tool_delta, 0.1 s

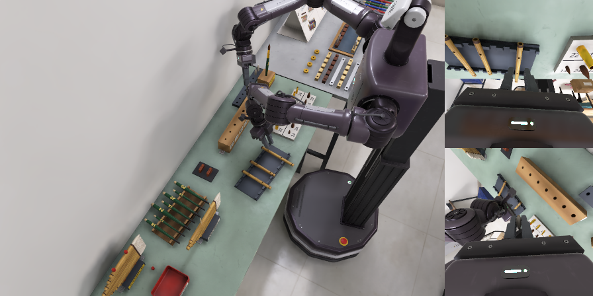R 75 1171 1100, 9 79 -60, -16 61 78, 10. L 173 1365 911, 35 90 -26, 59 0 80, 22. Base. Camera 2220, -2 84 55, 100 3 0

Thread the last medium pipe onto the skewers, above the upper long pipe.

R499500500500500500490 L504500508500501500500 B500500500
